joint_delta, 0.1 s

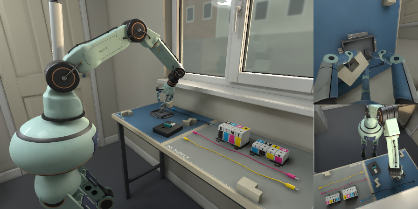R joints -18 50 77 32 58 -78, 496 291 101, -26 42 -87, 30 89 34, 46, tips 0 -33 147, 22 13 145, -29 17 146. Torso joints 291. Base. Camera 154 -797 458, 25 92 -31, 96 -28 -3

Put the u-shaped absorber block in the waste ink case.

R494518487569504541485t500506499i500500500m505493498 B500500500
